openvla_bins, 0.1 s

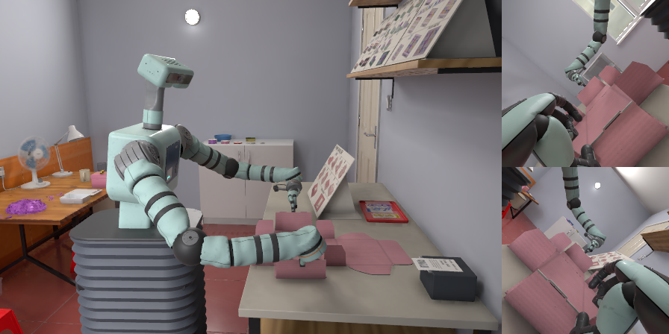R 144 267 1177, 6 78 63, 4 -63 78, 21, tips 10 20 87, 13 70 91, 5 36 62. L 165 184 1575, 1 96 -27, 6 27 96, 20, tips 9 -20 87, 13 -70 91, 5 -37 63. Base. Camera 573, -2 -98 -20

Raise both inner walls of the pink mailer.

131 130 129 131 128 129 78 128 128 128 128 128 128 128 128 128 131 131 128 124 127 129 79 128 128 128 128 128 128 128 128 128 128 128 128
